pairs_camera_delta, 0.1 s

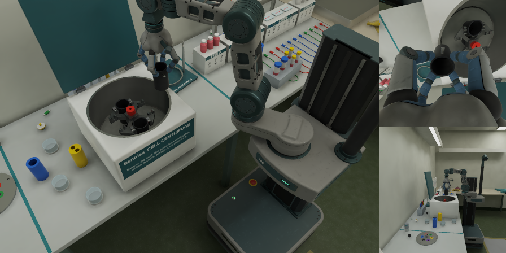R -112 -217 1102, 1 64 77, -96 -20 19, 52, tips 0 -37 156, 35 0 156, 0 34 156, -35 0 157. Base. Camera 1053, -1 -64 -77

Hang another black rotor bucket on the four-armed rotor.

position x=+1 y=-1 z=+0 grip=-15 thumb thumb_x=+0 thumb_y=+18 thumb_z=-7 index index_x=-28 index_y=-1 index_z=-12 middle middle_x=+0 middle_y=-27 middle_z=-12 ring ring_x=+28 ring_y=-1 ring_z=-12 | base forward=+39 left=+0 turn_left=+0.0
